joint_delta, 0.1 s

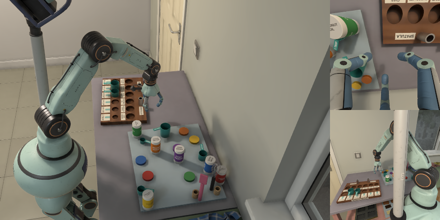R joints -27 29 99 -3 46 -25, 452 232 133, 0 1 -100, 59 81 1, 64, tips 0 -40 147, 35 20 147, -35 20 147. Torso joints 308. Base. Camera 223 -1117 1344, 17 72 -67, 98 -19 4

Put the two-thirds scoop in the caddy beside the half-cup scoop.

R558505493500501423501t500500500i500500500m500500500 B500500500
